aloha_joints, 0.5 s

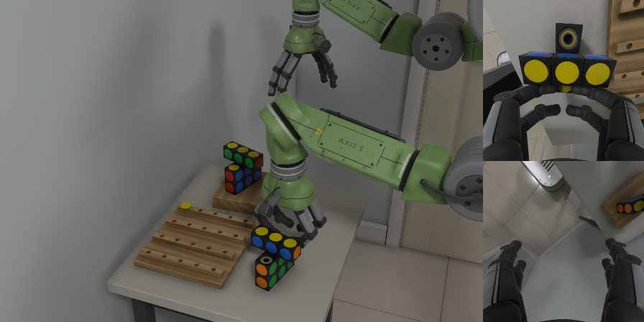R joints 9 -26 86 54 116 153 57, 460 -260 966, 0 0 -100, 65 76 0, 126, tips 18 -74 147, 18 74 147, -18 74 147, -18 -74 147. L joints -9 -43 72 71 49 -125 -140, 376 128 840, -2 -9 -100, 97 -24 0, 17, tips 18 18 130, 18 -15 131, -18 -12 129, -18 12 129. Torso joints 740. Base. Camera 156 949 1518, 31 -80 -52, -94 -35 -2
[-0.157, -0.750, 1.252, 1.245, 0.861, -2.190, -2.444, 0.13, 0.018, 0.018, 0.130, 0.018, -0.015, 0.131, -0.018, -0.012, 0.129, -0.018, 0.012, 0.129, 0.163, -0.450, 1.508, 0.945, 2.023, 2.666, 1.002, 1.00, 0.018, -0.074, 0.147, 0.018, 0.074, 0.147, -0.018, 0.074, 0.147, -0.018, -0.074, 0.147, 0.740, 0.000, 0.000, 0.000]

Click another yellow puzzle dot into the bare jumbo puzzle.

[-0.155, -0.747, 1.247, 1.244, 0.859, -2.185, -2.448, 0.19, 0.018, 0.022, 0.130, 0.018, -0.019, 0.131, -0.018, -0.015, 0.129, -0.018, 0.016, 0.129, 0.163, -0.449, 1.508, 0.944, 2.022, 2.666, 1.002, 1.00, 0.018, -0.074, 0.147, 0.018, 0.074, 0.147, -0.018, 0.074, 0.147, -0.018, -0.074, 0.147, 0.740, 0.000, 0.000, 0.000]
